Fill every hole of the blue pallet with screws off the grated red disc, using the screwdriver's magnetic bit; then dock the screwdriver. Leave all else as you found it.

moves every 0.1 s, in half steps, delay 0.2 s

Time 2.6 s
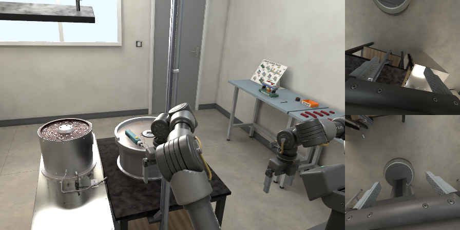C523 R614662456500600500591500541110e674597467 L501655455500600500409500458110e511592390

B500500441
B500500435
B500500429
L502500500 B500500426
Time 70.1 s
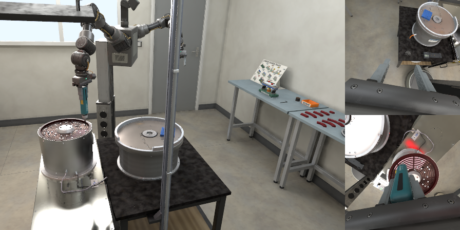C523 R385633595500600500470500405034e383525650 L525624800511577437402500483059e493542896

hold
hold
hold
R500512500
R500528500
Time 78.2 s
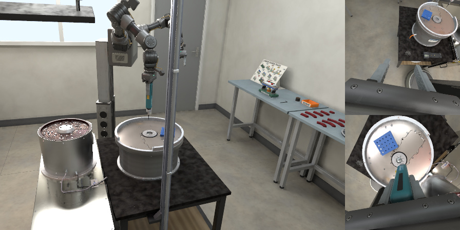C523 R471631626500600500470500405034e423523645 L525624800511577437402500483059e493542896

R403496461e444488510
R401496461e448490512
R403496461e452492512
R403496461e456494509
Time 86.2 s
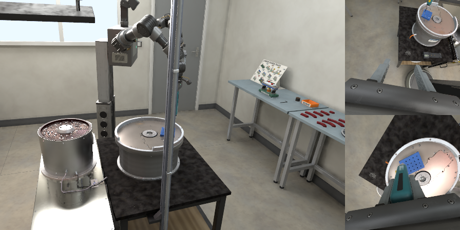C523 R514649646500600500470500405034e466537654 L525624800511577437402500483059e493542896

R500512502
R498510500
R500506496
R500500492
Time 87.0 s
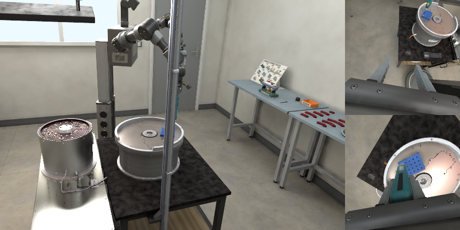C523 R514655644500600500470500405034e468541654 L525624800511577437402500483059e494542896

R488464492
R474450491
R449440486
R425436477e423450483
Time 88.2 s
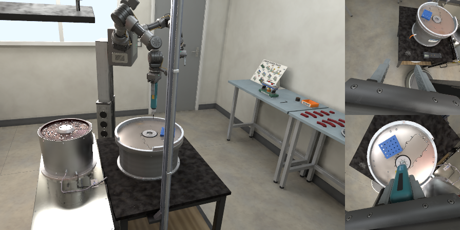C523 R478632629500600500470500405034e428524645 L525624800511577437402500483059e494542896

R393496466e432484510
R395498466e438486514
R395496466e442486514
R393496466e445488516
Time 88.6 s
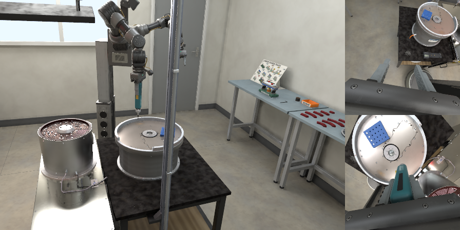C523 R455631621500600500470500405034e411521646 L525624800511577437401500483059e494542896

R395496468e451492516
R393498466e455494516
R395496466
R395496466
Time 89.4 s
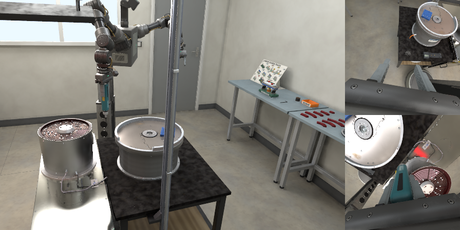C523 R409631606500600500470500405034e389519652 L525624800511577437402500483059e493542896

R393498466
R399500467
R419508475
R443514482
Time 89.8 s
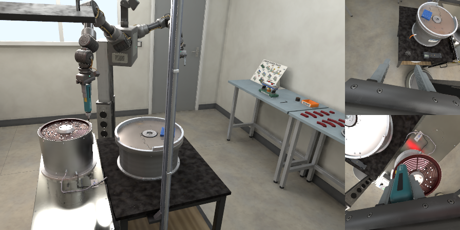C523 R386631598501600500470500405034e382522652 L525624800511577437402500483059e493542896

R472510491
hold
hold
hold
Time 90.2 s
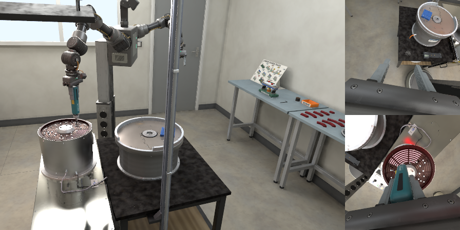C523 R372634594500600500470500405034e378527650 L524623799511577437402500483059e493542896

hold
hold
R498514500
R498528500
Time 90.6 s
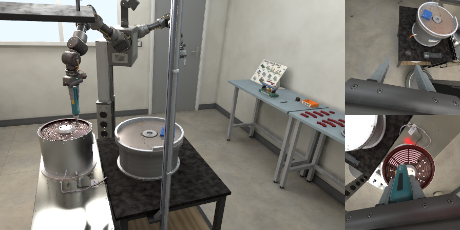C523 R373633594500600500470500405034e378527650 L525624800511577437402500483059e493542896

R500530500
R500522500
R500516502
R500508502
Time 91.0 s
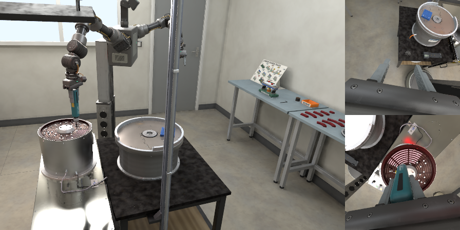C523 R372638594500600500470500405034e377530649 L525624800511577437402500483059e493542896

R500498502
R500488502
R502470502
R506452504
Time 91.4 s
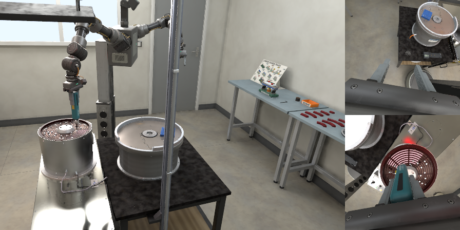C523 R372641594500600500470500405034e377532648 L525624800511577437402500483059e493542896

R532448513e523456515
R563454524
R587472531
R597488533
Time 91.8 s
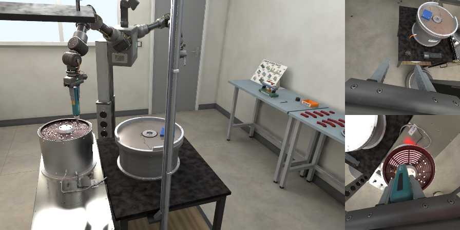C523 R375633594500600500470500405034e379525651 L524623799511577437402500483059e494542896

R599498533
R599500533
R599500533
R597498535
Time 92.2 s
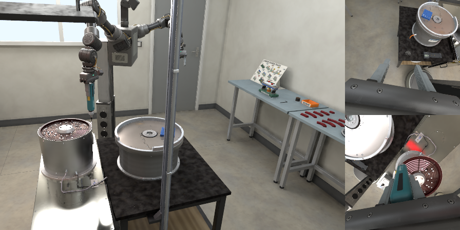C523 R395630602499600499470499405034e385519653 L525624800511577437402500483059e494542896

R599496537
R601496537
R599498535e548500488
R599500533e550502488
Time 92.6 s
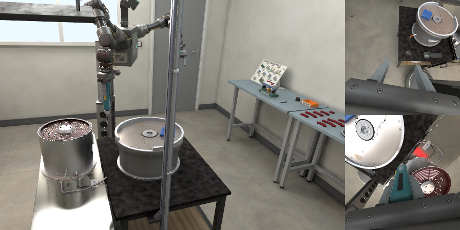C523 R417630609500600499470499405034e392517652 L525624800511577437402500483059e494542895

R601500533e550506486
R599498535e550508486
R597496535e554510488
R597498535e558512488
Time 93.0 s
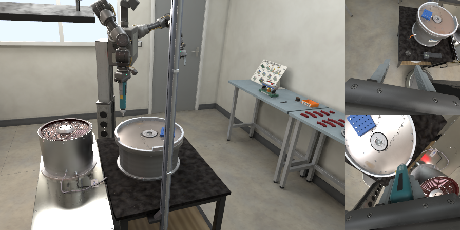C523 R438630616499600500470499405034e403518649 L525624800511577437402500483059e494542896

R599498535e562514488
R601502535e566516490
R597508533e570520492
R595514533e574524493
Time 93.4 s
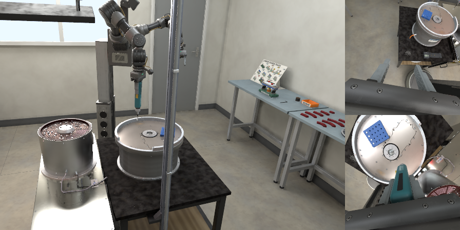C523 R460630624499600500470499405034e416520647 L525623800511577437402500483059e494542896

R595520533e580526497
R595526533e584528503
R593532533e588530509
R587534531e584530513
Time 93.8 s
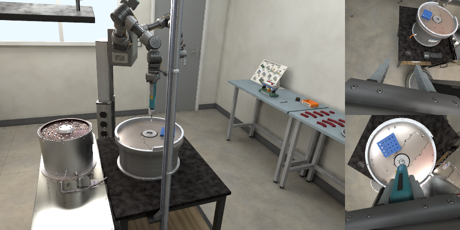C523 R481633631499600500470499405034e432525646 L525624800511577437402500483059e494542896

R567534524e566528512
R543530515e546524508
R520518507e524514503
Re506502502
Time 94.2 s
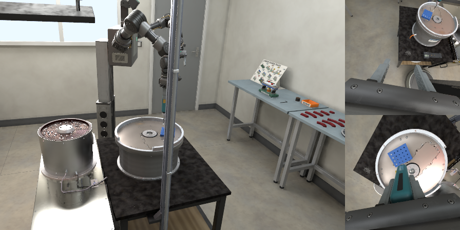C523 R499641637499600500470500405034e450532648 L525624800511577437402500483059e494542896

hold
hold
hold
hold
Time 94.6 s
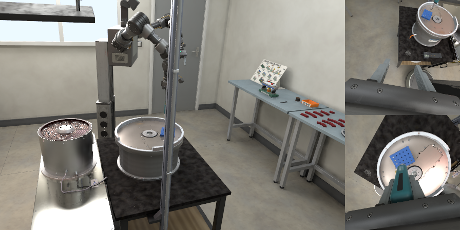C523 R502644638500600500470500405034e453533649 L525624800511577437402500483059e494542896

hold
R500496500
R500496500
hold
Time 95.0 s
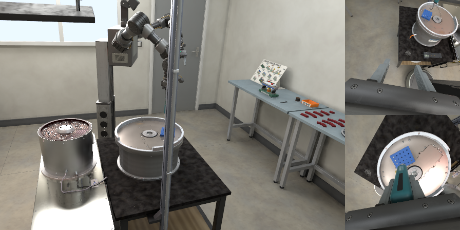C523 R502644638500600500470500405034e453533649 L525624800511577437402500483059e493542896

hold
R488498512
R481498523
R485496519
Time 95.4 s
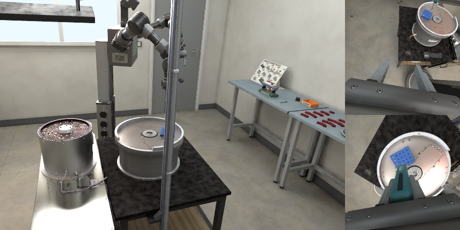C523 R502644638500600500470500405034e454533649 L525624800511577437402500483059e493542896

R492496506
hold
hold
hold
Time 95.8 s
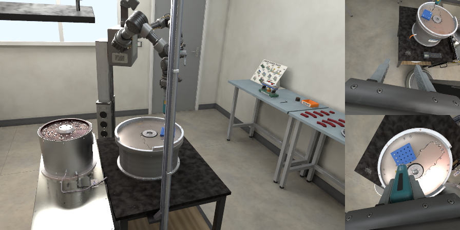C523 R499644641500600500470500405034e451532648 L525624800511577437402500483059e493542896

hold
hold
R496498502
hold
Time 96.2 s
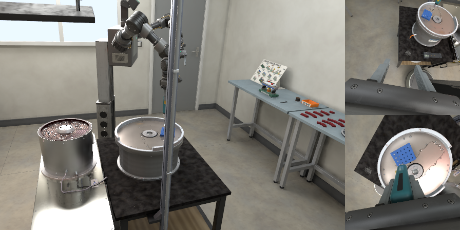C523 R499644641500600500470500405034e451532648 L525624800511577437402500483059e493542896

hold
hold
R498512500
R494528502
R496532502
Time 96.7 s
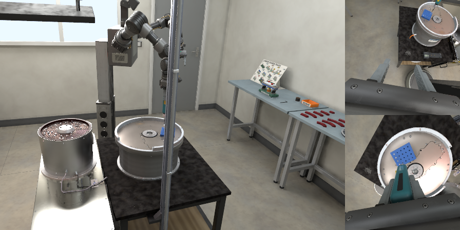C523 R499644641500600500470500405034e451532648 L525624800511577437402500483059e493542896

R498526502
R500520500
R500516500
R500514502
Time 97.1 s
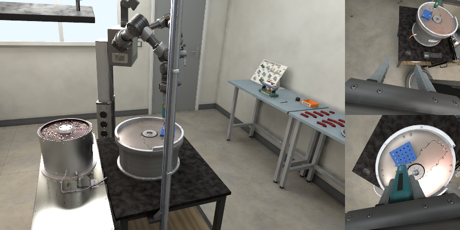C523 R498651641500600500470500405034e453537647 L525624800511577437402500483059e493542896

R498512502
R500504496
R500500492
R500498488
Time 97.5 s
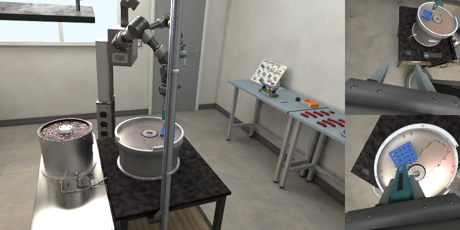C523 R498654641500600500470500405034e454539646 L525624800511577437402500483059e493542896

R500496486
R502490488
R500482490
R490466490
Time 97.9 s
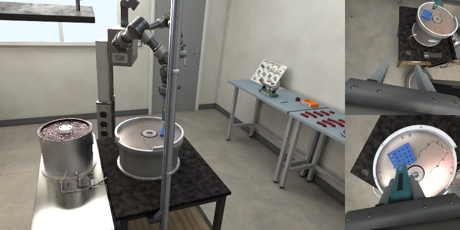C523 R498654639500600500470500405034e454540646 L525624800511577437402500483059e493542896

R476450489
R453440480e444460496
R431438466e428456494
R416444457e418462493
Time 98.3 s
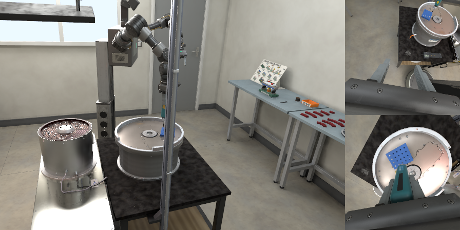C523 R497648636500600500470500405034e449536645 L525624800511577437402500483059e493542896

R410454455e418468497
R408462453e420472501
R406468451e426474505
R404476451e434476508
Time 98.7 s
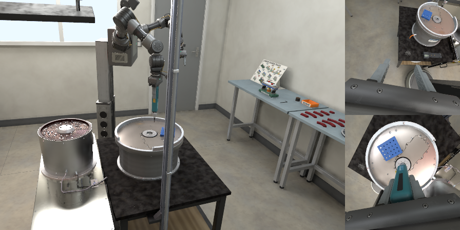C523 R480636628500600500470500405034e432528644 L525624800511577437401500483059e494542896

R402484451e440480508
R402490449e446486508
R402494449e452492506
R402496449e456496505
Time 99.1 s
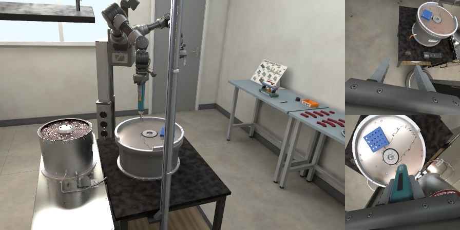C523 R460631617500600500470500405034e416523645 L525624800511577437402500483059e494542896

R402498449e458498505
R404498451e464502503
R404496451e468504501
R402496449e470508499
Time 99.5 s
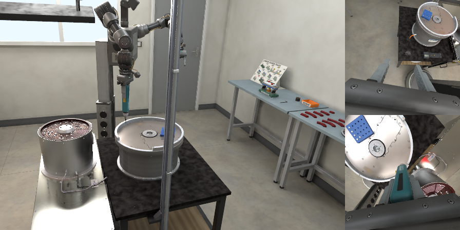C523 R439631605500600500470500405034e406522646 L525624800511577437402500483059e494542896

R402498449e474512497
R402498449
R402498451
R402498451
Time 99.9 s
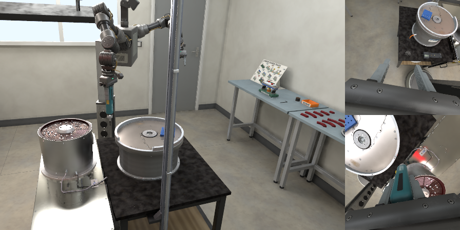C523 R418631594500600500470500405034e399524646 L525624800511577437402500483059e494542896

R402498451
R404496449
R408498453
R427508462
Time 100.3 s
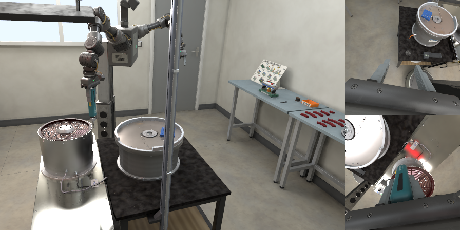C523 R396631583500600500470500405034e393529643 L525624800511577437402500483059e493542896

R449516474
R474510487
hold
hold
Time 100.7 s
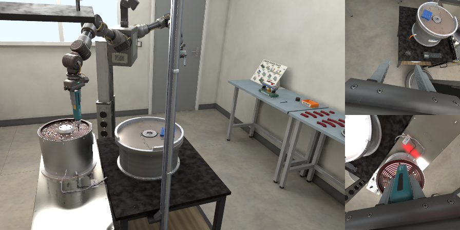C523 R380633574500600500470500405034e390539640 L524623800511577437402500483059e493542896

hold
hold
hold
R500514500
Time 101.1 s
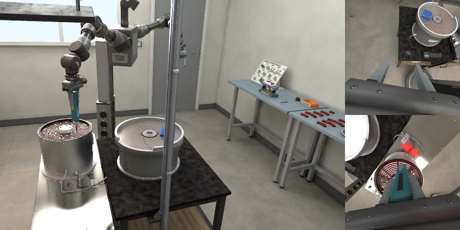C523 R379634574500600500470500405034e390540639 L525624800511577437402500483059e493542896

R500528500
R500530500
R500522500
R500516502
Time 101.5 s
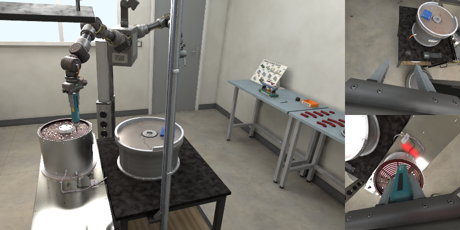C523 R379637574500600500470500405034e389542639 L525624800511577437402500483059e493542896

R500510504
R498498502
R500488502
R500468500
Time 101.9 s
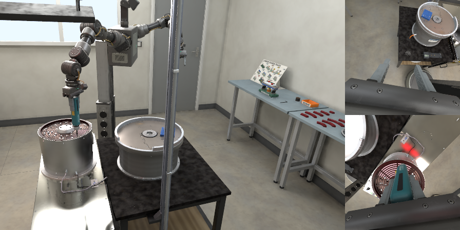C523 R379641574500600500470500405034e389544638 L525624800511577437402500483059e493542896

R506452504
R535448519
R565456536
R588472547e527442519
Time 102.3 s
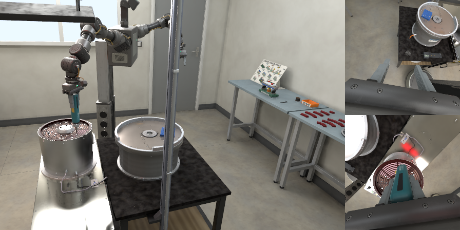C523 R380636574500600500470500405034e389541639 L525624799511577437402500483059e494542896

R596488549e529454517
R600498549e526466513
R598500547e524472511
R598498549
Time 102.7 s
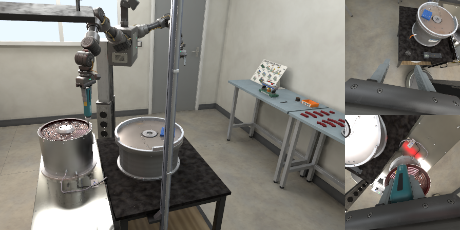C523 R397630583499600499470499405034e394529644 L525624800511577437402500483059e493542896

R596496549
R596496551
R598496551
R600496551
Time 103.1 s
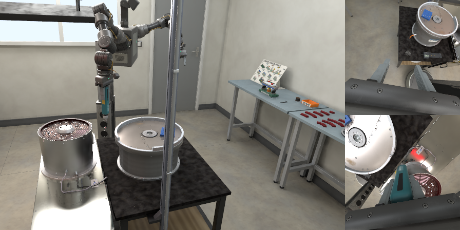C523 R418630593500600499470499405034e400523646 L525624799511577437402500483059e493542896

R598498547
R598498547
R596498549e548500496
R596498551e552502496
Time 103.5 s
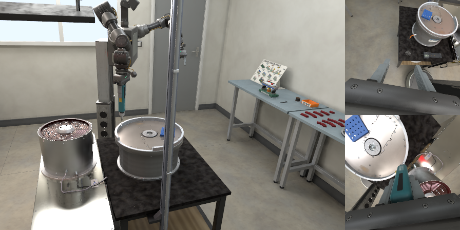C523 R439630604499600499470499405034e407522646 L525624800511577437402500483059e493542896

R598498551e554506496
R598498549e556508498
R598500549e562510500
R596506547e566514500
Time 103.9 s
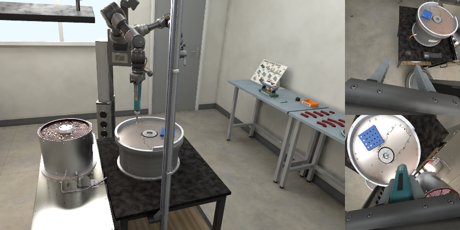C523 R460630614499600500470499405034e418522645 L525624800511577437402500483059e494542896

R596512547e572516502
R596520549502500498500e578520505
R594526549e580522511
R592532547e585526515
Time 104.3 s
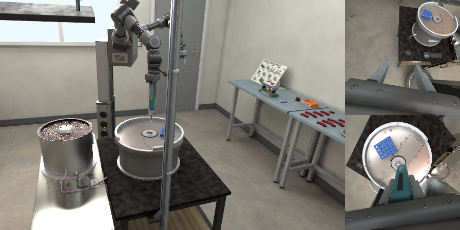C523 R481632625499600500470499405034e433525646 L525624800511577437402500483059e494542896

R586534543
R567536534
R543534523
R520518511
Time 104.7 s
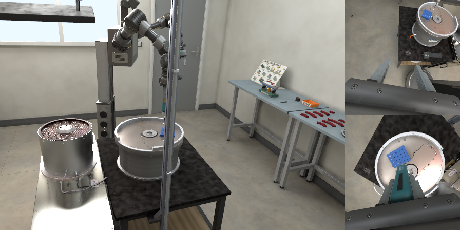C523 R501639635500600500470500405034e451531649 L525624800511577437402500483059e494542896

hold
R498496500
hold
hold
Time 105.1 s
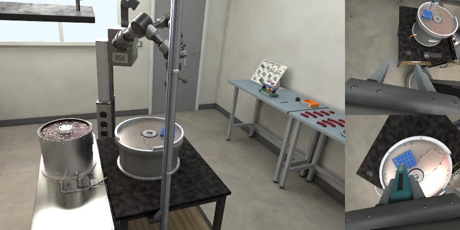C523 R507644638500600500470500405034e458534650 L525624800511577437402500483059e494542895

hold
R488496510
R479496521
R483496517
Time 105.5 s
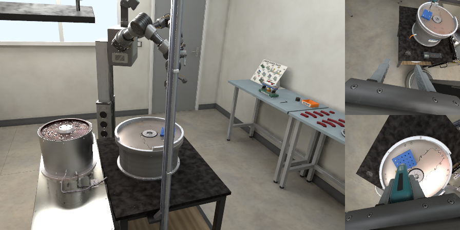C523 R507644638500600500470500405034e457534650 L525624800511577437402500483059e494542896

R492496508
hold
hold
hold
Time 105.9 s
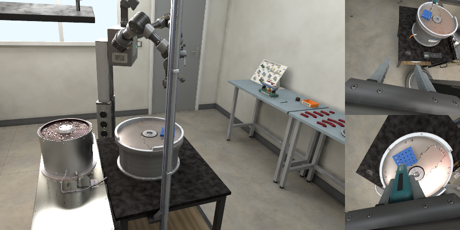C523 R504644641500600500470500405034e455533649 L524623800511577437402500483059e494542896

R500498500
hold
hold
hold
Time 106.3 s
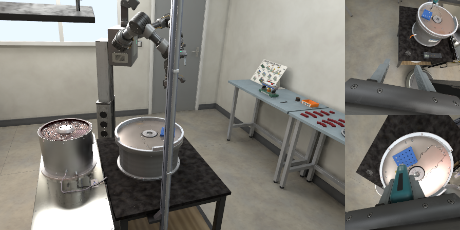C523 R504644641500600500470500405034e455533649 L525624800511577437402500483059e494542896

R498514502
R498530500
R498532500
R498528500
